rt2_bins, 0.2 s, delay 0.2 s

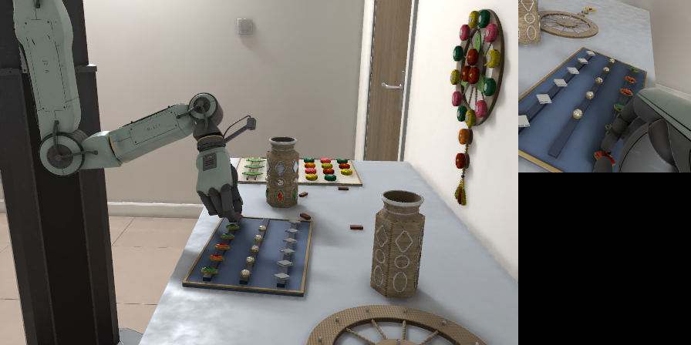R 369 306 19, 12 32 -94, 76 -64 -12, 2, tips 22 40 129, 24 68 131, 8 53 76, -13 50 68. Camera 1261 -188 431, -82 50 -29, 52 85 1

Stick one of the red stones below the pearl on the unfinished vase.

0 141 133 136 107 125 145 255 128 128 128 128 128 128 128 128 128 128 128 128
